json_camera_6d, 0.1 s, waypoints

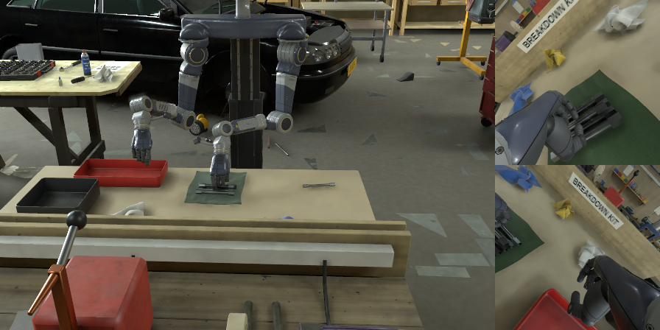R -393 -4 1927, 1 91 42, 12 42 -90, 9, tips 18 30 106, 18 64 107, 6 43 74, -10 41 65, -22 39 59. L -124 94 1945, 1 91 42, 9 -42 90, 3, tips 18 -34 106, 18 -58 108, 6 -45 63, -10 -43 56, -22 -42 51. Base. Camera 1744, -1 -90 -43
{"right": {"position": [-0.393, -0.004, 1.927], "rotation": [0.993, -0.063, 0.100, 0.117, 0.420, -0.900], "gripper": 0.009, "thumb": [0.018, 0.030, 0.106], "index": [0.018, 0.064, 0.107], "middle": [0.006, 0.043, 0.074], "ring": [-0.010, 0.041, 0.065], "little": [-0.022, 0.039, 0.059]}, "left": {"position": [-0.124, 0.094, 1.945], "rotation": [-0.996, -0.030, 0.085, 0.090, -0.423, 0.902], "gripper": 0.003, "thumb": [0.018, -0.034, 0.106], "index": [0.018, -0.058, 0.108], "middle": [0.006, -0.045, 0.063], "ring": [-0.010, -0.043, 0.056], "little": [-0.022, -0.042, 0.051]}, "base": [0.000, 0.000, 0.000]}

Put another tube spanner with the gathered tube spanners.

{"right": {"position": [-0.394, -0.004, 1.926], "rotation": [0.994, -0.058, 0.092, 0.108, 0.420, -0.901], "gripper": 0.009, "thumb": [0.018, 0.030, 0.106], "index": [0.018, 0.063, 0.107], "middle": [0.006, 0.043, 0.074], "ring": [-0.010, 0.041, 0.065], "little": [-0.021, 0.039, 0.058]}, "left": {"position": [-0.124, 0.095, 1.945], "rotation": [-0.996, -0.030, 0.085, 0.090, -0.423, 0.902], "gripper": 0.000, "thumb": [0.017, -0.035, 0.106], "index": [0.018, -0.056, 0.107], "middle": [0.006, -0.045, 0.063], "ring": [-0.010, -0.043, 0.056], "little": [-0.021, -0.041, 0.052]}, "base": [0.000, -0.001, 0.000]}
